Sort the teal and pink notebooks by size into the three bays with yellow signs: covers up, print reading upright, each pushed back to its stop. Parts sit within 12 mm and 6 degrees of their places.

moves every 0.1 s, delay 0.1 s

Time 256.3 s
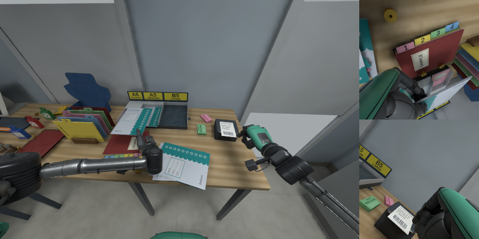C541 R568596340492577563490436576000t521544580i518548625m506544574r490540566l478538559e610579212 L453599346454478586511402481000t515463624i523449625m507448625r490457556l478458551e402566278 E503538

B523488500
Lm499508496 B515492500
hold
hold
hold
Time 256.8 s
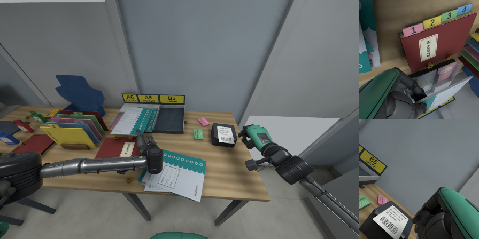C541 R568596340492577563490436576000t521544580i518548625m506544574r490540566l478538559e611579213 L453600346454478586511402481000t515463624i523449625m507448625r490457556l478458551e403566280 E503538

hold
hold
hold
hold
hold
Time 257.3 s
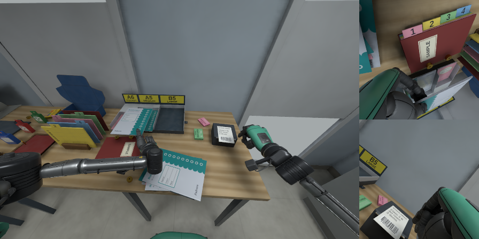C541 R569596340492577563490436576000t521544580i518548625m506544574r490540566l478538559e611580214 L453599346454478586511402481000t515463624i523449625m507448625r490457556l478458551e403566280 E503538

hold
L500499508498501498500
L501499519495501496500
L502498533492502493500
L504498543489502491500
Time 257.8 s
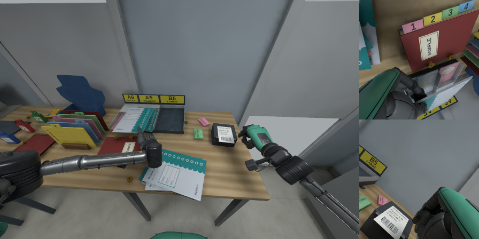C541 R569596340492577564490436576000t521544580i518548625m506544574r490540566l478538559e612580214 L453600352454484587507401486000t515463624i523449625m507448625r490457556l478458551e404565281 E503538

L503499545488502490500
L503503540488502490500
L502509528491501492500
L501513517493500495500
L501510507496498497500
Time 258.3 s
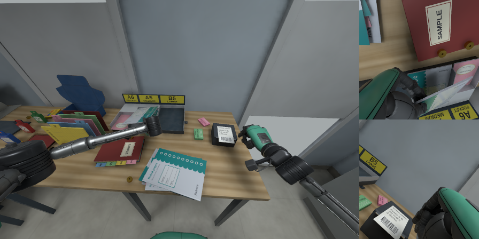C541 R569596340492577563490436576000t521544580i518548625m506544574r490540566l478538559e612580214 L454603371455508589491401504000t515463624i523449625m507448625r490457556l478458551e408563286 E503538

L501504502499495499500
L501500500500494500500
L501499500500494500500t502479491i499507497
L501499500500494500500
L501500500501494500500
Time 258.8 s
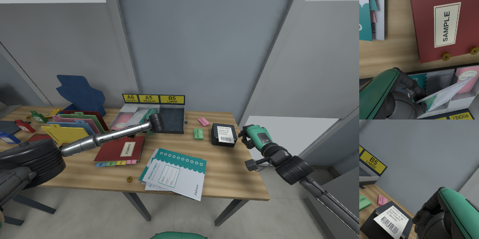C541 R569596340492577564490436576000t521544580i518548625m506544574r490540566l478538559e612580214 L454605372447511584488401506000t515463624i524449625m507448625r490457556l478458551e412564288 E503538

L501500501501494500500
L501500501500495501500
L500504500497498503500
L499509499495501505500
L499512499493503506500
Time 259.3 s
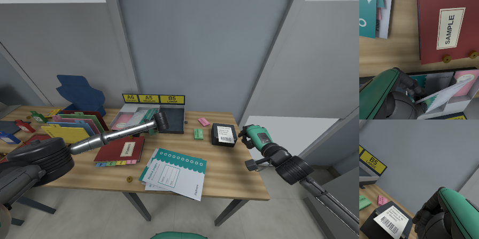C541 R569596340492577564490436576000t521544580i518548625m506544574r490540566l478538559e611580214 L455606372441512580490401508000t515463624i524449625m507448625r490457556l478458551e416565290 E503538

L500512500493503507500
L500511500493503507500
L500511500493504505500
L498511499495507501500
L498511498496510497500
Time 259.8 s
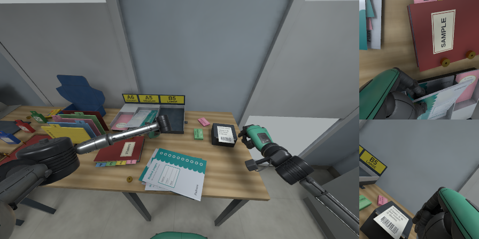C541 R569596340492577563490436576000t521544580i518548625m506544574r490540566l478538559e611580214 L455612372446516582501402520000t515462624i524448625m507448625r490457556l478458551e419565291 E503538

L497511498497512496500
L497510499498512495500
L498508499498510496500
L499505499498507497500
L500503500499504498500
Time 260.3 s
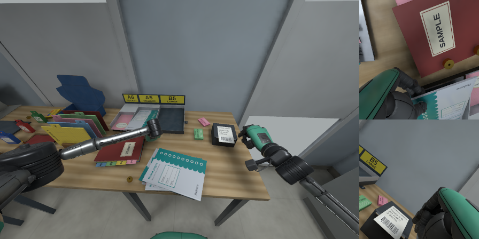C541 R569596340492577564490436576000t521544580i518548625m506544574r490540566l478538559e612580214 L454618372463523590499403525000t515462624i525448625m507448626r490457556l478458551e412565287 E503538

L500501500500502499500
hold
hold
L500499500498500499500t501486495i498506498m498508496
L500499500497500497500t500495499i499502500m499503499
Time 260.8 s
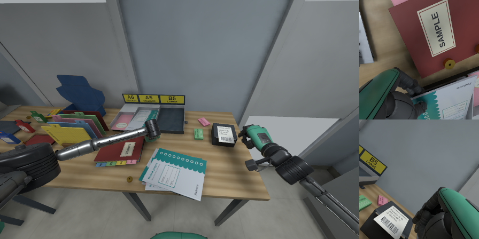C541 R569596340492577564490436576000t521544580i518548625m506544574r490540566l478538559e612580214 L454619372466524591498403525000t515461624i525448626m507447626r490457556l478458551e410565286 E503538

L500498501494499495500t500501500i500499500m501500500
L501498500492499493500t500501500m501499500
L502497499491500492500t500502499i500498499m500498499
L504498496491502493500t500502499i500498499m500498499
L509497492490505495500t500505500i500493500m500493499r500501501l500501501
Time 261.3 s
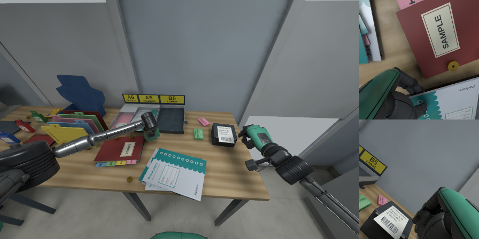C541 R569596340492577564490436576000t521544580i518548625m506544574r490540566l478538559e612580214 L455618371469539587488408537004t515464624i525445625m507445626r490457556l478458551e409564286 E503538

L515497487490508497500i500493500m500492499r500503503l500500503
L517497486490509497500t500502501i499495500m499493499r500502506l500501503
L517498486490509498500m499498500r500501504l501502506
L514499488491508498500m499501500r500500503
L510499491494506498500i500501500r500500502l500500503
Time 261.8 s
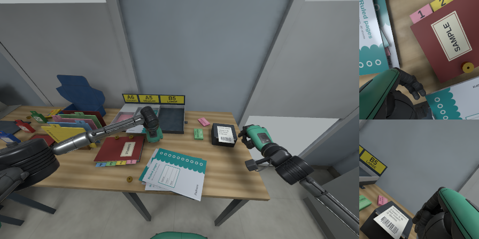C541 R569596340492577564490436576000t521544580i518548625m506544574r490540566l478538559e612580214 L463618365483555582489417554016t515468624i524438625m507436625r490460561l478460556e409562287 E503538

L505499496497503499500r500500502l500500502
Lr500500502
L501500500r500500502
Lr500500502
Lr500500502
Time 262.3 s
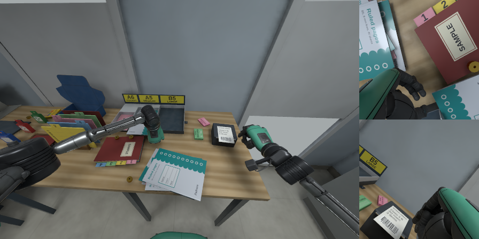C541 R569596340492577564490436576000t521544580i518548625m506544574r490540566l478538559e612580214 L465618363487559580490419558015t515468624i524439625m506438625r490460564l478461559e409562287 E503538

hold
L498500500499500500500
L494499500497500500500
L487498500494500499500
L480498500491500498500
L475499500489500498500e492491499
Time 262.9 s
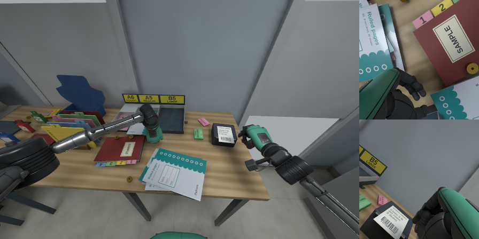C541 R569596340492577564490436576000t521544580i518548625m506544574r490540566l478538559e612580214 L463618363488562577490422561015t515468624i524439625m506438625r490460566l478461559e409562287 E503538

L474499501489500498500
L477502502491500499500
L483507503
L490508507498500500500
L496505513
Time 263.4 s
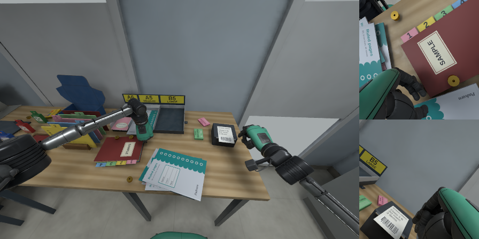C541 R569596340492577564490436576000t521544580i518548625m506544574r490540566l478538559e612580214 L451620364489574566488433573015t515468624i524439625m506438625r490460566l478461559e406559286 E503538

L500501517
L501499519
L502499519
L502499520
L501500515
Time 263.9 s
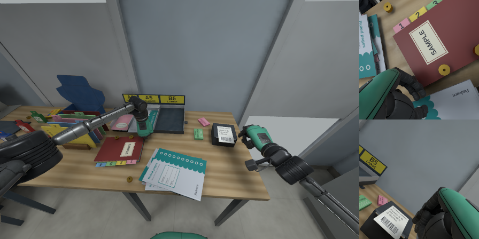C541 R569596340492577564490436576000t521544580i518548625m506544574r490540566l478538559e612580214 L451621372489574566488433573014t515468624i524439625m506438625r490460566l478461559e412559290 E503538

Lm500500501
L499490496
L498473484
L497464476503500500500
L497469473508500501500
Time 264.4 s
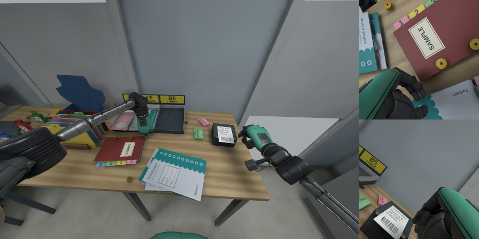C541 R569596340492577563490436576000t521544580i518548625m506544574r490540566l478538559e611580214 L451616373489574566488433573014t515468624i524439625m506438626r490460566l478461559e411557291 E503538

L496479475512500502500
L495486477515501503500
L495490478518501503500
L495492477519501503500
L495492477518501502500
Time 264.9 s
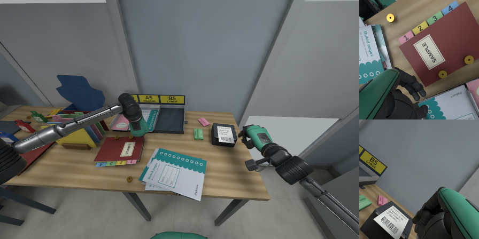C541 R569596340492577564490436576000t521544580i518548625m506544574r490540566l478538559e612580214 L449604361488557581492418556014t515468624i524439625m506438626r490460566l478461559e396555280 E503538

L494491478518501502500
L495491478518501502500
L495492478519500503500
L496493481517500503500
L497494486513501502500
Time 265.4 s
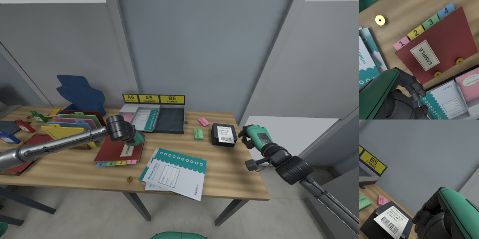C541 R569596340492577564490436576000t521544580i518548625m506544574r490540566l478538559e612580214 L446599350487527596496404526014t515468624i524439625m506438626r490460566l478461559e385553267 E503538

L498496492508501501500
L499498496
hold
hold
hold
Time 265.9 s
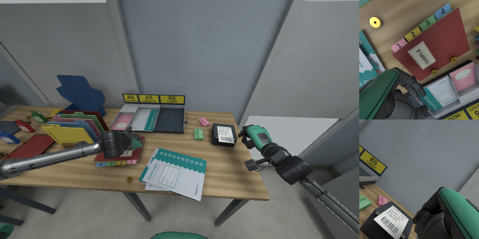C541 R569596340492577564490436576000t521544580i518548625m506544574r490540566l478538559e612580214 L445597346488514598498401514014t515468624i524439625m506438626r490460566l478461559e383552262 E503538

B498499500
B491496500
B482491500
B472486500
B463482500
L502497496 B455479500
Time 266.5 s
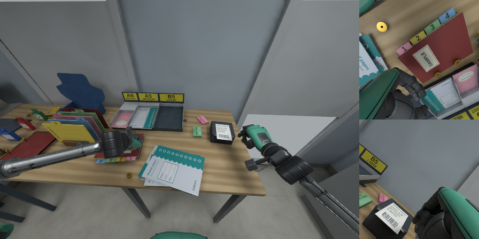C541 R569596340492577563490436576000t521544580i518548625m506544574r490540566l478538559e612579213 L445597345488514598498401514014t515468624i524439625m506438626r490460566l478461559e384552261 E503538

B451477500
B448476500
B448475500
B449476500
B452477500
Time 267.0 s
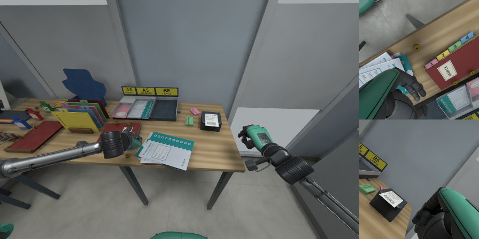C541 R569596340492577564490436576000t521544580i518548625m506544574r490540566l478538559e612580214 L445597346488514598498401514014t515468624i524439625m506438626r490460566l478461559e383552262 E503538

B456480500
B463482500
B472487500
B481491500
B491496500
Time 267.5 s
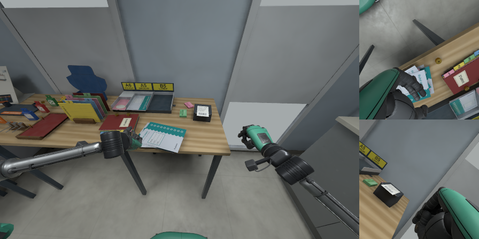C540 R569596341492577564490436576000t521544580i518548625m506544574r490540566l478538559e611580216 L445596346488513598498401513014t515468624i524439625m506438626r490460566l478461559e382552264 E503538

hold
hold
R491502506 L505506496500498500500t500505500i500495500m500496500 B500500500
R483504509500498500500 L514510486501496500500t500510500i500490500m500490500
R471507514499497500500 L525517475502493500500t500515500i500485500m500485500
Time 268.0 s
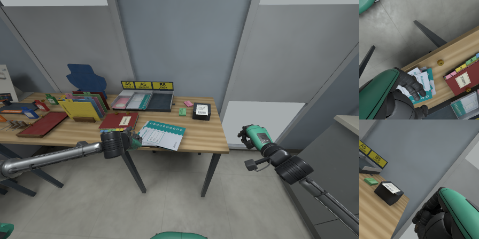C541 R568597341492577563490436576000t521544580i518548625m506544574r490540566l478538559e611580214 L446597345487514598498401514016t515469624i524438625m506437626r490460566l478461559e384553262 E503538

R461510520498496500500 L532523469502491501500t500516500i500485500m500484500
R453512525498496500500 L536529467502489501500
R451513527499496499500 L537530468502489501500i500495500
R451512526499495499500 L538530471502490500500
R452511524499495500500 L539530474502490500500
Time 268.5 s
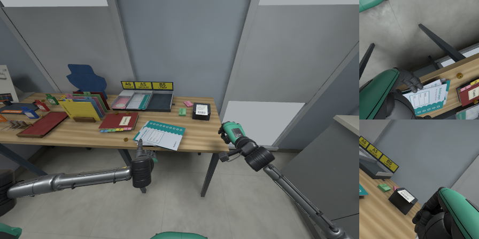C541 R547602351489579561485438577000t521544580i518548625m506544574r490540566l478538559e600591231 L461609330471510595498401510054t515487624i524419625m506418626r490460566l478461559e398570271 E503538

R453511524498495500500 L541531481502491501500
R452512524498496500500 L544533488502492501500
R452512525499496500500e467505533 L545535494501493500500
R452513525499496500500e467502532 L544534496501493500500
R453512525499495500500e466499531 L537527498501495500500
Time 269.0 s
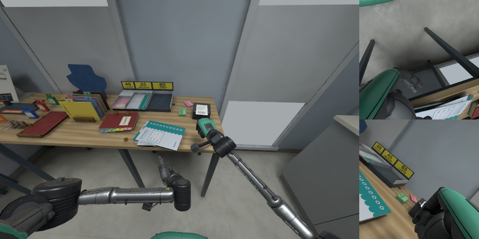C541 R520609366484580557477440577000t521544580i518548625m506544574r490540566l478538559e580597252 L484628321455506589498400506055t515488624i524419625m506418626r490460566l478461559e430590274 E503538

R453513525498495500500 L527520498500497499500
R454513524498496500500 L514511499
R456515523499497500500
R462520520 L500501500500500500500
R469523516500499500500
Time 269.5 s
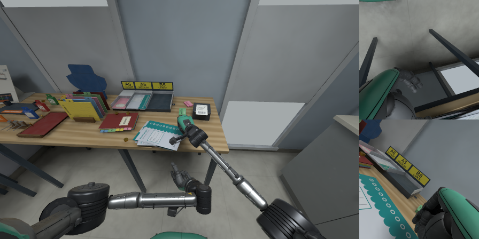C541 R498615377481582554472443577000t521544580i518548625m506544574r490540566l478538559e564595264 L494635321451505587497400505055t515488624i524419625m506418626r490460566l478461559e439592273 E503538

R482521508
R494515502500500501500 L500499500
R501510500
R501506500
hold
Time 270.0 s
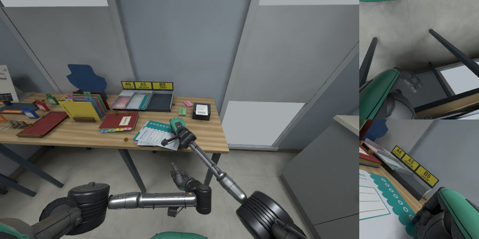C541 R489624381480582554471443577000t521544580i518548625m506544574r490540566l478538559e553593267 L494635321451505587497400504055t515488624i524419625m506418626r490460566l478461559e439592273 E503538

hold
Ri499500500
R501503500
R502502500
R504498503
R508495507
R516495513i500499500
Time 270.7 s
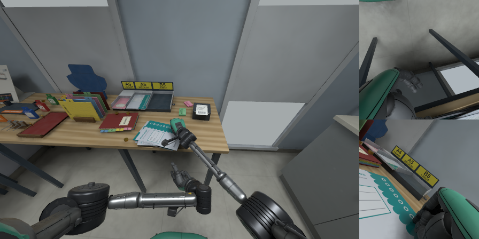C541 R490624382480582554471443577000t521544580i517548625m506544574r490540566l478538559e554593267 L494635321451505587497400504055t515488624i524419625m506418626r490460566l478461559e439592273 E503538

R522497518
R525500522
R523501521
R516504513
R505507503
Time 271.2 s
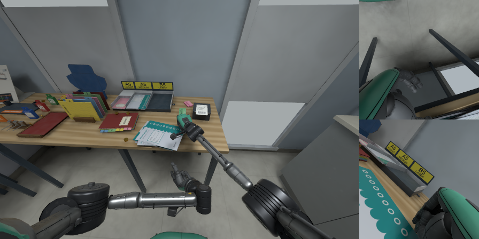C541 R500623391480582554471443577000t521544580i517547624m506544574r490540566l478538559e559588274 L494635321451505587497400504055t515488624i524419625m506418626r490460566l478461559e439592273 E503538

R498505494
R496502487
R497499481
R498500477
R499500476
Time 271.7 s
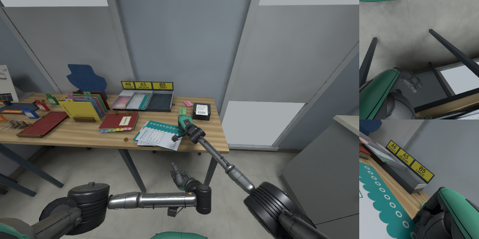C541 R500625388480582554471443577000t521544580i517548624m506544574r490540566l478538559e560591270 L494635321451505587497400505055t515488624i524419625m506418626r490460566l478461559e439592273 E503538

R498500476e510511482
R498500476
R497499476
R498492482
R498487490
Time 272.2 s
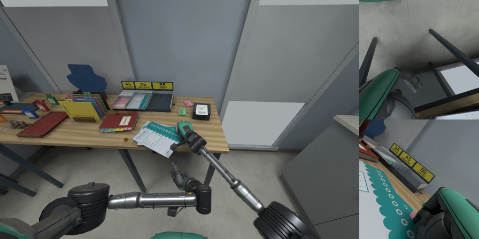C541 R499625375480582554471443577000t521544580i517548624m506544574r490540566l478538559e564597260 L494635321451505587497400505055t515488624i524419625m506418626r490460566l478461559e439592273 E503538

R499490496
hold
hold
hold
R501492500 L498495501500501500500t500496500i500503500m500503500
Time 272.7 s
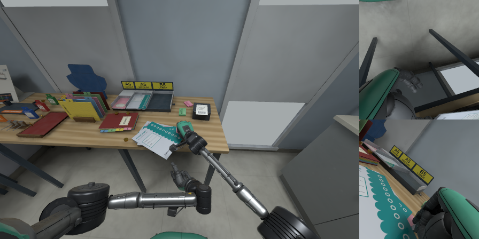C541 R499621372480582554471443577000t521544580i517548624m506544574r490540566l478538559e566597259 L494635321451505587497400505055t515488624i524419625m506418626r490460566l478461559e439592273 E503538

R505483500 L495489503500502500500t500493500i500505500m500505500
R516474499 L491483506500503500500i500505500m500505500
R528470496500501500500 L488481510500503500500t500496500i500505500m500506500
R537474490500502500500 L487486515t500496500i500505500m500506500
R541481484501503500500 L488494520i500505500m500506500
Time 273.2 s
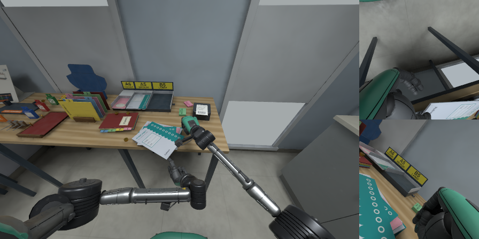C541 R507610371481582554472442577000t521544580i517548624m506544574r490540566l478538559e573596259 L490628324455506589497400505041t515481624i524425625m506425626r490460566l478461559e434590275 E503538

R543487479501504501500 L489499521t500496500i500505500m500506500
R544489477502505501500 L489501520t500496500i500505500m500506500
R544491476502505500500 L490501519t500496500i500505500m500506500
R545491476502505500500e532492468 L491501518t500496500i500505500m500506500
R545491476502505501500e532489468 L494500511t500495500i500505500m500506500
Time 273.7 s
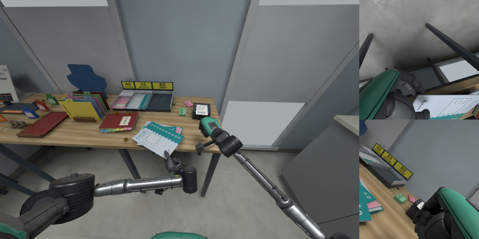C541 R530604360484580558478440577000t521544580i517548624m506544574r490540566l478538559e590595246 L484628334455505589497400505027t515475624i524433625m506435626r490460566l478461559e430587277 E503538

R545491476502505501500 L498500504t500495500i500505500m500506500
R544492476501505500500 Lt500495500i500505500m500506500
R545491476501505500500 Lt500495500i500506500m500506500
R545491476502506501500 Lt500495500i500506500m500501499
R543491477502506501500 Lt500495500i500506500m500500499
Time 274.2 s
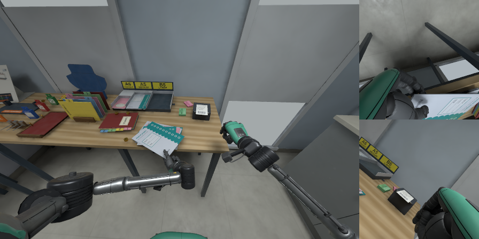C541 R553599348489578561485438577000t521544580i517548624m506544574r490540566l478538559e605587229 L483628336455505589497400505011t515468625i524442626m506443626r490460566l478461559e429586278 E503538

R535493481502504500500 Lt500495500i500506500
R525496487501503500500 Lt499495500i499501500
R513498494 Lt499495500
Lt500494500
R501500500 Lt501496498i500506498m500502499
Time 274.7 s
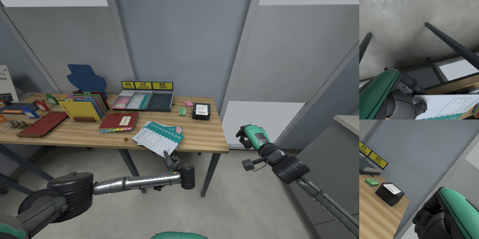C541 R567596341491577564490436576000t521544580i517548624m506544574r490540566l478538559e611581215 L483628336455505589497400505003t515461625i524444626m506442625r490460566l478461559e429586278 E503538

Lt501489496i499511497m500506498r500499498l501500499
L500499500t502482492i497514495m499509496r500500497l501500497
L500497500501500501500t502480491i496513495m499508496r500500497
R500500500 L500494499503500502500t502478491i496513495m499508497r500500497l501500497
L500490498507500503500r500500497
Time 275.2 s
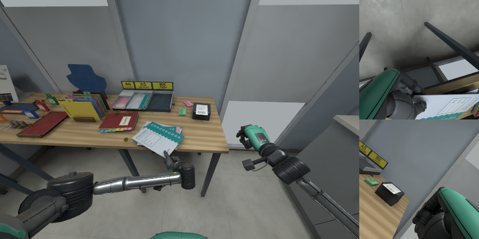C541 R567596341492577564490436576000t521544580i517548624m506544574r490540566l478538559e611581215 L483628336454504589498400504000t515459624i523446626m506445624r490460563l479461556e429586278 E503538

L500486498509500504500t503479491m500508496r500500497l500500498
L500484499510501505500r500500497l500500498
L501484499510502505500
L502485501509504504500m500507497r500499497l500499498
L504486503507507503500
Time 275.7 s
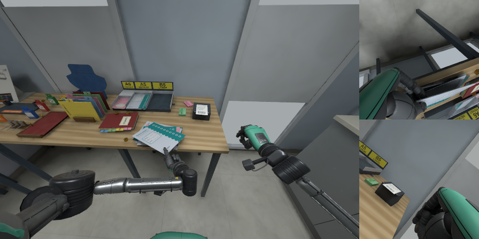C541 R567597341492577564490436576000t521544580i517548624m506544574r490540566l478538559e611581215 L484620336457487589505401488000t514461624i523447626m506445624r490460559l479461553e429585279 E503538

L505486506505511502500
L507487508504514502500i498512495r500499499l500499499e487487508
L508488510503516501500
L509489512502518500500
L510489513502519500500r499499499l500499499
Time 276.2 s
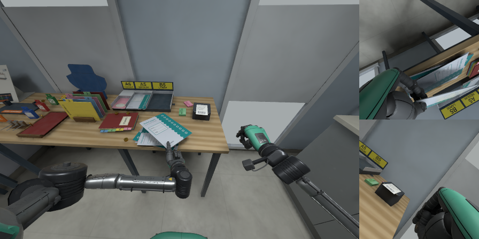C541 R567597341492577564490436576000t521544580i517548624m506544574r490540566l478538559e611581215 L488613340478480595504402480000t514461624i523447626m507445624r490459557l478459551e424580282 E503538

L510489512502519500500
L510489512501519500500
L509489513501519500500
L509489513502519500500
L510488513502519500500
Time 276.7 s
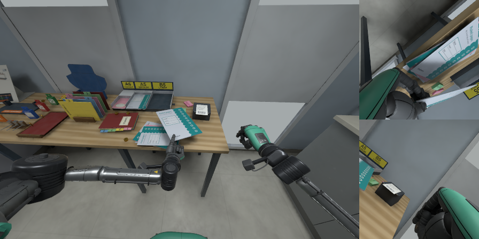C541 R567597341492577564490436576000t521544580i517548624m506544574r490540566l478538559e611581215 L495607347515478596496403478000t514461624i523447626m507445624r490458556l478458551e412570284 E503538

L510488513502519500500
L510489514501519500500
L510489514501519500500
L509489513501518500500
L508491511502515500500
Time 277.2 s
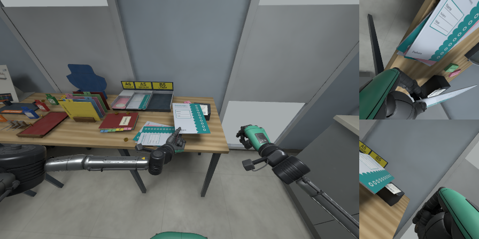C541 R567597341492577564490436576000t521544580i517548624m506544574r490540566l478538559e611581215 L502602354545476586489403479000t514461624i523447626m507445624r490458556l478458551e404561284 E503538

L505493508501511500500
L503496504501506500500
hold
hold
hold
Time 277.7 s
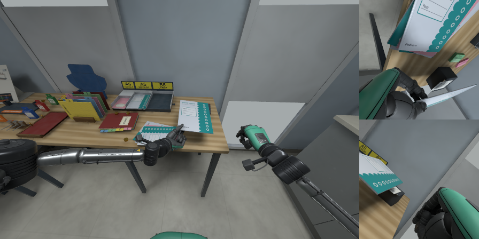C541 R567597341492577564490436576000t521544580i517548624m506544574r490540566l478538559e611581215 L503600356554476581487403480000t514461624i523447626m507445624r490458556l478458551e403559284 E503538

B501501500
B506506500
B512514500
Lt505478491r500499500 B520522500
B526529500
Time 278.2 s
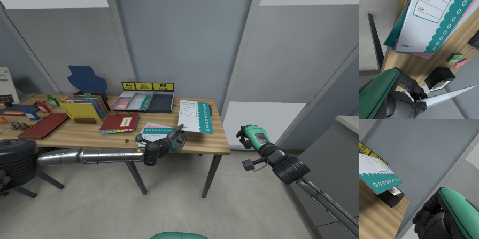C540 R566597341491577564491436576000t521544580i517548624m506544574r490540566l478538559e610581216 L503600356554476581487403479000t514461624i523447626m507445624r490458556l478458551e402559285 E503538

B532535500
B536540500
B539544500
B542547501
B543548501
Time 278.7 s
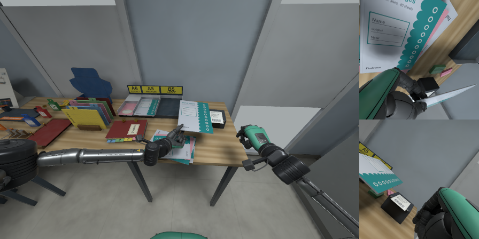C541 R567597341492577564490436576000t521544580i517548624m506544574r490540566l478538559e613581213 L503600356554476581487403480000t515461624i523447626m507445624r490457556l478458551e405559282 E503538

B544548500
B543548500
B542546500
B539543500
B535538500
